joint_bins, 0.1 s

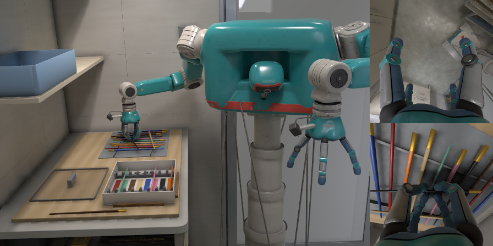R joints -54 20 49 112 -126 87 -41, -52 -601 825, 1 0 -100, -99 10 -1, 19, tips 0 -16 123, 16 0 123, 0 16 124, -16 0 123. L joints 74 47 -67 89 -95 90 -34, 503 205 1011, 0 0 -100, 0 -100 0, 126, tips 0 73 123, 73 0 123, 0 -73 123, -73 0 123. Torso joints 520. Base. Camera 1394 208 1387, -89 -34 -29, -35 94 -4

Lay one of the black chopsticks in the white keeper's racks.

128 128 128 128 128 128 128 20 128 128 128 127 128 128 128 127 128 129 128 128 128 128 128 128 128 128 128 255 128 128 128 128 128 128 128 128 128 128 128 128 128 128 128 128
